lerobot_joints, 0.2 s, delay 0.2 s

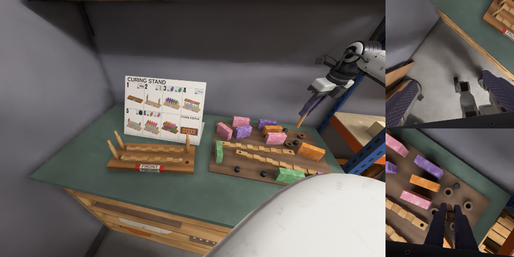R joints 88 102 -79 66 -91 86 -14, 284 -763 173, 20 -9 -98, -38 -93 1, 14. L joints 144 27 -127 72 -44 99 -146, 480 215 404, 0 0 -100, 0 -100 0, 128. Torso joints 384. Base. Head -36 40. Camera 139 -50 533, 62 -45 -64, -59 -81 0
{"right_j1.pos": 87.5, "right_j2.pos": 102.0, "right_j3.pos": -78.8, "right_j4.pos": 66.2, "right_j5.pos": -90.8, "right_j6.pos": 86.0, "right_j7.pos": -13.9, "right_grip.pos": 11, "left_j1.pos": 143.8, "left_j2.pos": 26.7, "left_j3.pos": -126.7, "left_j4.pos": 72.2, "left_j5.pos": -44.3, "left_j6.pos": 99.3, "left_j7.pos": -146.5, "left_grip.pos": 100, "t1.pos": 383.7, "forward.pos": 0.0, "left.pos": 0.0, "turn_left.pos": 0.0, "pan.pos": -35.9, "tilt.pos": 39.9}

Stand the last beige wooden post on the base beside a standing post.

{"right_j1.pos": 86.1, "right_j2.pos": 105.0, "right_j3.pos": -78.3, "right_j4.pos": 89.0, "right_j5.pos": -90.3, "right_j6.pos": 86.1, "right_j7.pos": 5.6, "right_grip.pos": 0, "left_j1.pos": 143.8, "left_j2.pos": 26.6, "left_j3.pos": -126.7, "left_j4.pos": 72.1, "left_j5.pos": -44.3, "left_j6.pos": 99.3, "left_j7.pos": -146.5, "left_grip.pos": 100, "t1.pos": 383.3, "forward.pos": -0.2, "left.pos": 0.1, "turn_left.pos": 0.0, "pan.pos": -35.9, "tilt.pos": 39.9}
